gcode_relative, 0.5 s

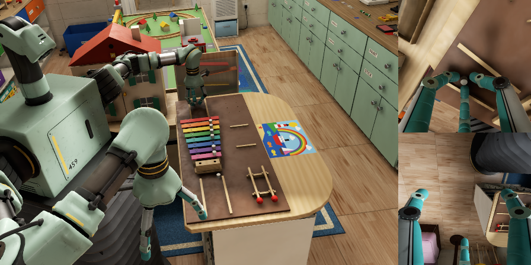R 427 -148 298, 0 0 -100, 0 100 0, 142, tips 0 -82 147, 71 41 147, -71 41 147. L 132 737 31, 0 0 -100, 100 8 0, 23, tips 0 20 146, 17 -10 147, -17 -9 147. Base. Camera 701 -541 863, -33 74 -59, 93 35 -7

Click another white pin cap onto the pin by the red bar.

T2 G91 G1 X-0.4 Y-1.5 Z-4.4 A0.0 B0.0 C0.0 S23.3
